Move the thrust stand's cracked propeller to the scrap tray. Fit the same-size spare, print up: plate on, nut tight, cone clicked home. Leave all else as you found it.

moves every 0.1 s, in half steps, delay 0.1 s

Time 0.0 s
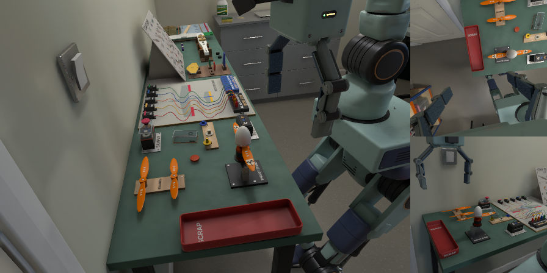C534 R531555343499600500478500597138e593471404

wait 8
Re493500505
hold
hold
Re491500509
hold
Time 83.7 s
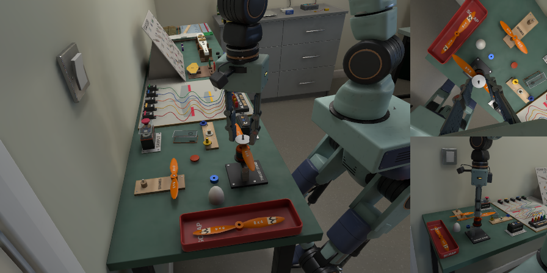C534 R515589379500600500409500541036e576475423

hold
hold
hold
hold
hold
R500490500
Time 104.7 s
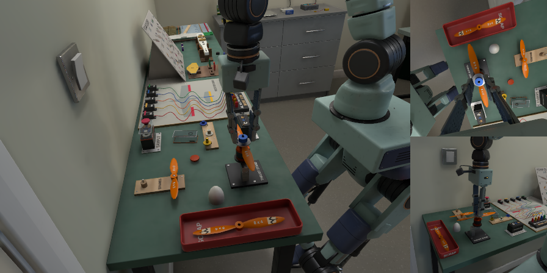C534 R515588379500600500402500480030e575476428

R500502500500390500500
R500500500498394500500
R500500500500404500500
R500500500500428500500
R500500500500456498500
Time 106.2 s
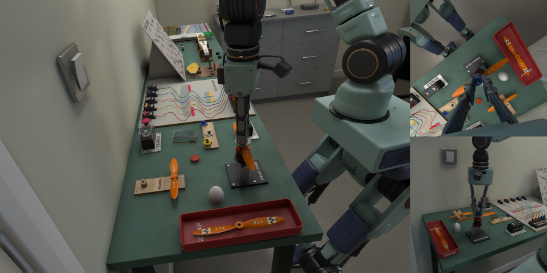C534 R515589379500600500474500403020e562488447

R500500500500514500500
R500500500500532500500
R500500500500562500500
R500500500500588500500
R500500500500602500500
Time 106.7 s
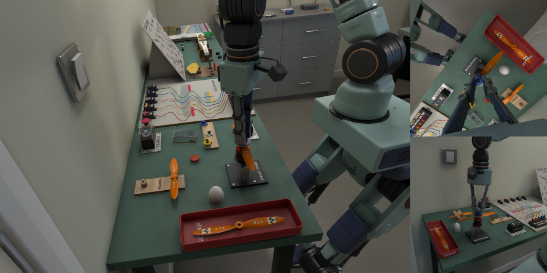C534 R515589379500600500435500424020e567482440

R500500498502606500500
R500500498502608500500e534472441
R500500498500612500500
R500500498500610500500
R500500498502608500500
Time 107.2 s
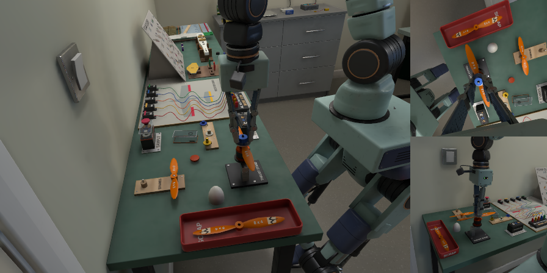C534 R515589379500600500400500506020e575476427

R500500498502610500500
R500500498502610500500
R500500498500608498500
R500500498500610498500
R500500498502610500500
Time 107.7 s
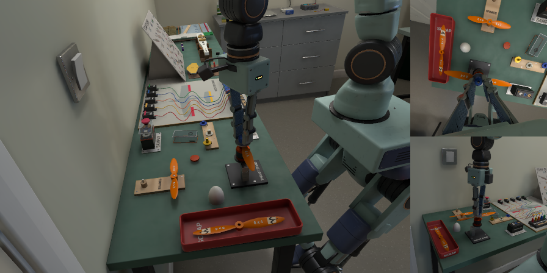C534 R515589379500600500464500593020e581473415

R500500500502610500500
R500500500500610498500
R500500500500610498500
R500500500502610498500e496500500
R500500500502612498500
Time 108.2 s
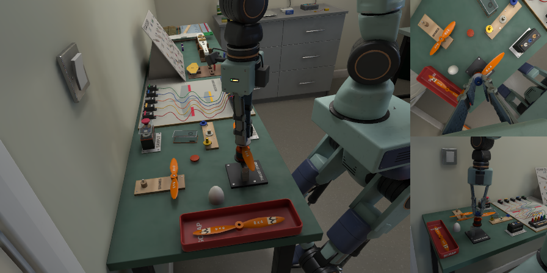C534 R515589379500600500554500584020e583472412

R500500500500610498500
R500500500502610498500
R500500500502610498500
R500500500500608498500
R500500500500604498500
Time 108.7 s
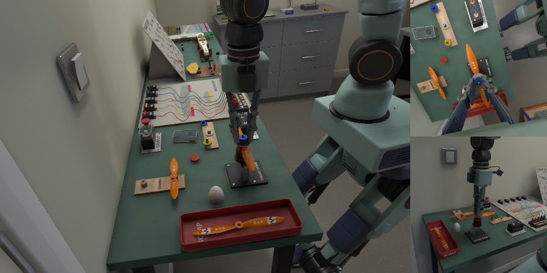C534 R515589379499600500599501485020e583472410

R500500500500598498500
R500500500500576498500
R500500500500546498500
R500500500500522498500
hold
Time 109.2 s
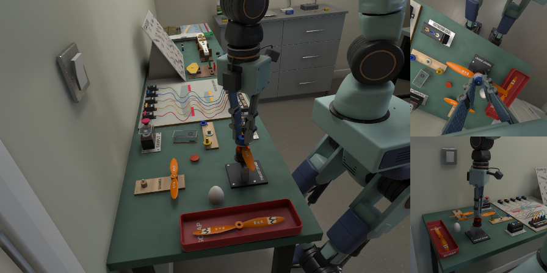C534 R515589379499600500574501433020e583472410

hold
R500500500500500498510
hold
hold
hold
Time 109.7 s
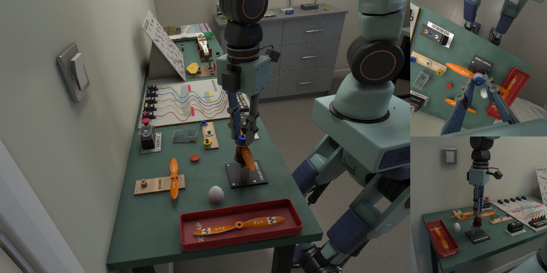C534 R515589379500600500574500433030e583472410

R500500500500498500500
R500500500500484500500
R500500500500466500500
R500500500498438500500
R500500500498414500500e497502510
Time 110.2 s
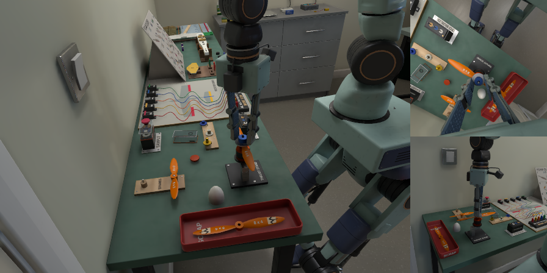C534 R515589379500600500585500448030e583472410

R500500500500400500500
R500500500500392500500
R500500500500390500500
R500500500500390500500
R500500500498388500500
